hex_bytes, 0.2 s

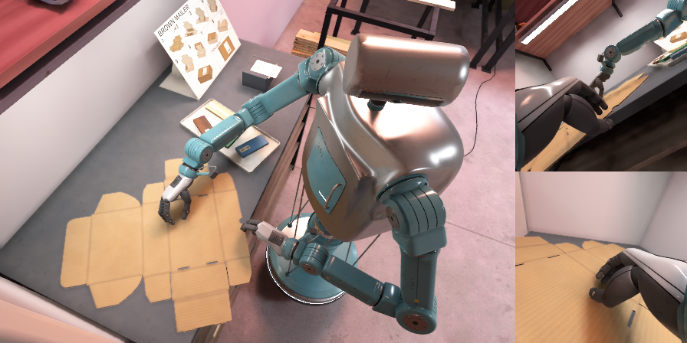R -201 939 443, 10 84 -53, -83 -22 -51, 24, tips 17 33 122, 21 71 125, 4 71 126. L 28 942 408, -54 74 40, 72 66 -24, 20, tips 15 -29 124, 21 -64 125, 4 -64 126. Base. Camera 957, 4 83 55, 100 -5 0

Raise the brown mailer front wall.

80080080080080080093B7F87C080280080080080080080074C82780F7F682F837CA1800800800800800800800800800800800800
